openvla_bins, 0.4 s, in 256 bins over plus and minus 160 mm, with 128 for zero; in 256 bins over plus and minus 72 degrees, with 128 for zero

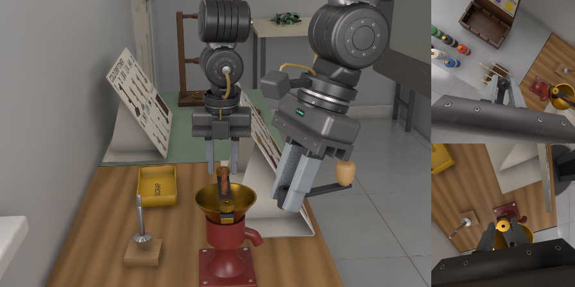R 14 47 1005, 2 93 38, 100 1 -8, 34. L 89 66 633, -30 92 24, -37 -34 86, 23. Base. Camera 618, -3 -93 -38

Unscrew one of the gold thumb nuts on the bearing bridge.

127 128 128 128 119 124 1 128 128 128 128 128 128 0 128 128 128
